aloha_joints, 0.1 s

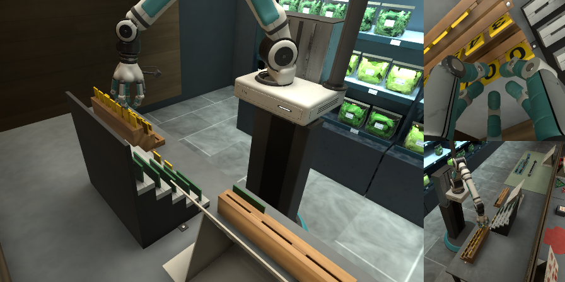R joints 35 25 105 7 44 -39, 521 -295 189, 13 0 -99, 99 -1 13, 31, tips 0 -24 146, 22 -7 146, 14 19 147, -14 19 147, -22 -7 146. Torso joints 748. Base. Camera 925 573 627, -58 -61 -55, -74 68 3
[0.607, 0.433, 1.835, 0.115, 0.766, -0.681, 0.20, 0.000, -0.024, 0.146, 0.022, -0.007, 0.146, 0.014, 0.019, 0.147, -0.014, 0.019, 0.147, -0.022, -0.007, 0.146, 0.748, 0.000, 0.000, 0.000]

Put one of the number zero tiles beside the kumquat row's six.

[0.618, 0.469, 1.801, 0.113, 0.761, -0.691, 0.20, 0.000, -0.024, 0.146, 0.023, -0.007, 0.147, 0.014, 0.019, 0.147, -0.014, 0.019, 0.147, -0.023, -0.007, 0.147, 0.748, 0.000, 0.000, 0.000]
